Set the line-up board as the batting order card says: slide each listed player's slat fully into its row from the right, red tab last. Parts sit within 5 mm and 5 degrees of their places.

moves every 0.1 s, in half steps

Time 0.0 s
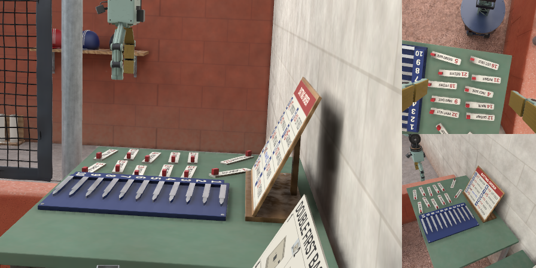C510 R443551748500600500506500600176e360383762

R500500500500500500493
R506504497500498500500
R515510492500496500476
R532522486500492500500
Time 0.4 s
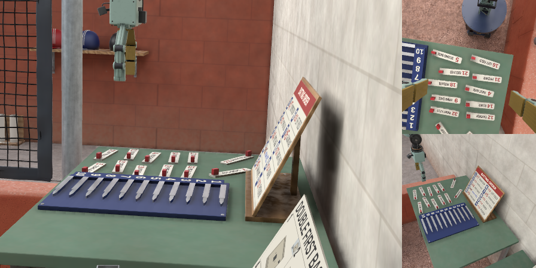C510 R445552747500600500504500600176e362383762

R549532477500486503460
R564540470500482503460
R575548464500478500460
R579552462499476499460
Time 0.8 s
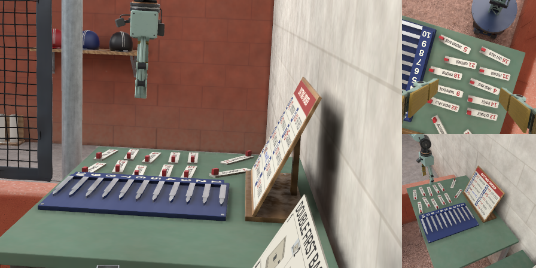C510 R457560741497600501491499600141e377392757

R584554461499476499460
R585554462499476499460
R584554461499476499460
R584554461497476497460
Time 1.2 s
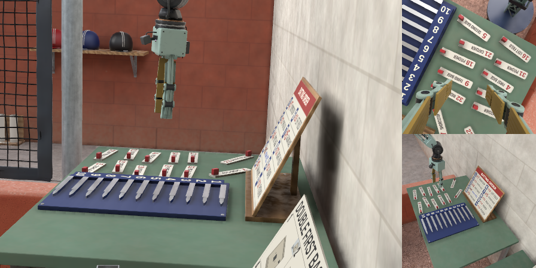C510 R478573732495600500471498596076e396406751

R586554460497476497460
R585554462497476497465
R584554461497476497476
R584554461496476496500
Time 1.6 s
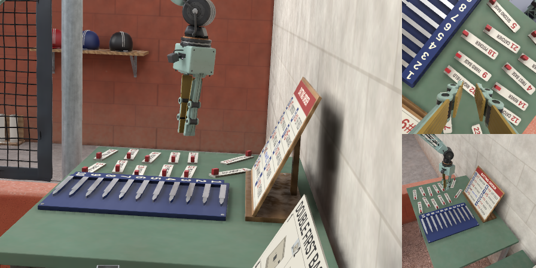C510 R494583725493600499456498590030e412423746

R584554461496476496500
R578552464497478497500
R570552467497480497500
R554548474497484494500
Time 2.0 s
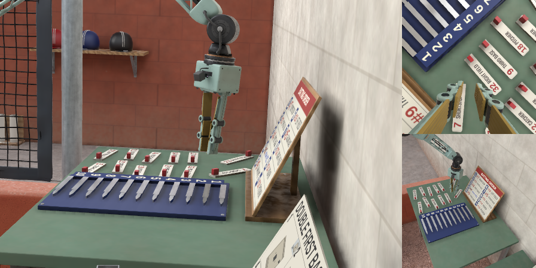C510 R512596716492600497440497580030e425440742

R538540483497490494500
R522528491497494494500
R511518497
R501508499
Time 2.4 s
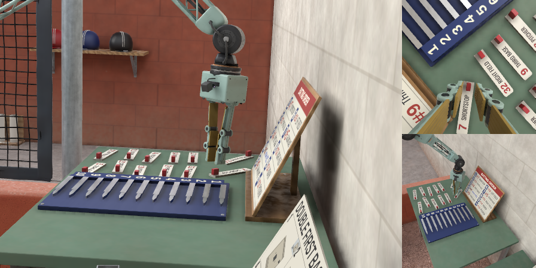C510 R516602715493600496437499578030e429448740

hold
hold
hold
R500502500
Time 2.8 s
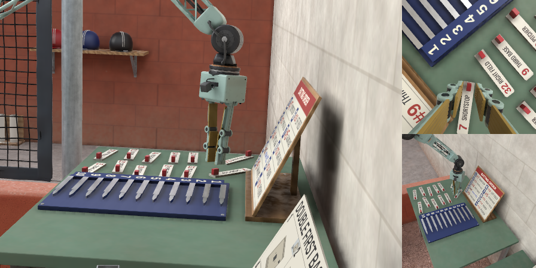C510 R516602714495600496437500578030e429447741

R500512500
R501522501
R501528501
R501524501
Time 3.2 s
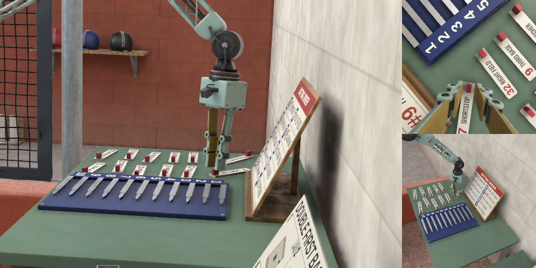C510 R516607715494600496437500578030e430449740

R500518500
R500512500500500500470
R500508500
hold
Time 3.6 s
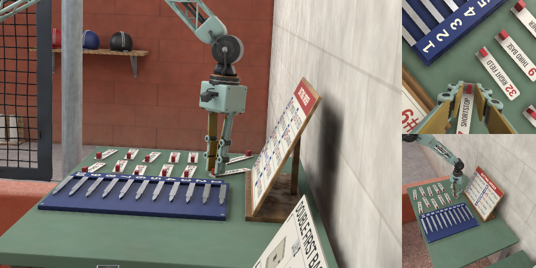C510 R516609715494600496437500578022e432451740

hold
hold
hold
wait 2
R500490500
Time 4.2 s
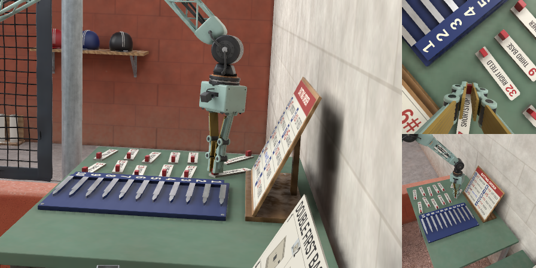C510 R516609715494600496437500578011e432451740

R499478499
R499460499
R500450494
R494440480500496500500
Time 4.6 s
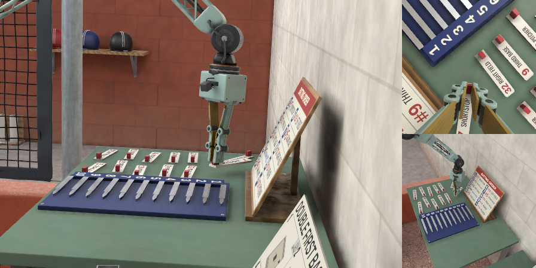C510 R516602714495600495437500578011e429446741

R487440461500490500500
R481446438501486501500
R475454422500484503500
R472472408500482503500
